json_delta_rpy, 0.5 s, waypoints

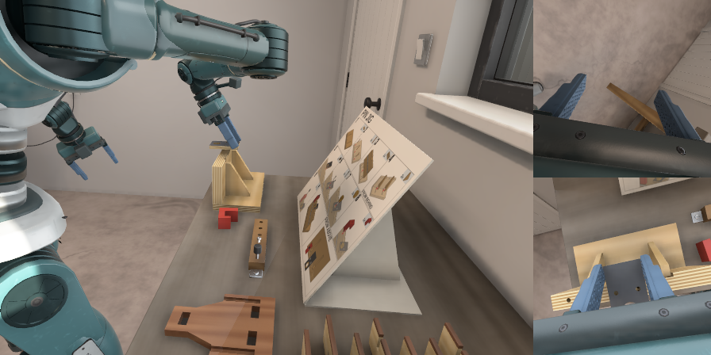R 493 -69 991, 31 -41 -86, -80 -60 0, 47. L 299 316 861, 49 9 -87, 83 -36 43, 88. Base. Camera -146 -682 1240, 73 57 -37, 63 -78 5

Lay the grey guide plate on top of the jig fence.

{"right": {"position": {"x": -1.0, "y": 1.7, "z": -12.3}, "rotation": {"roll": 1.5, "pitch": 1.1, "yaw": -0.5}, "grip": 0.33}}
